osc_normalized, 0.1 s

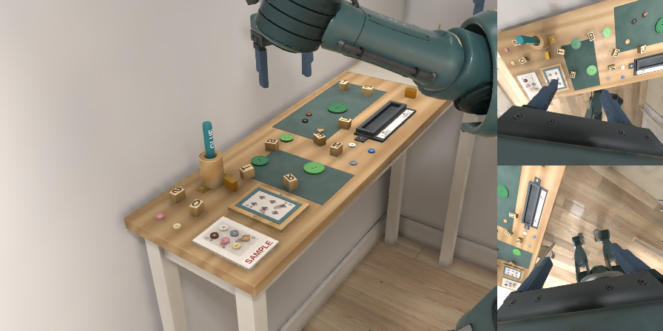R 346 63 1177, 0 0 -100, 0 -100 0, 110. L 280 496 1104, 1 -1 -100, 40 -91 1, 80. Base. Camera -677 561 1508, 85 1 -53, -2 -100 -6

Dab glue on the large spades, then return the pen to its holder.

[0.000, 0.000, 0.000, 0.000, 0.000, 0.000, -1.00, -0.024, 0.120, -0.027, 0.010, 0.005, 0.104, -0.45, 0.000, 0.000, 0.000]
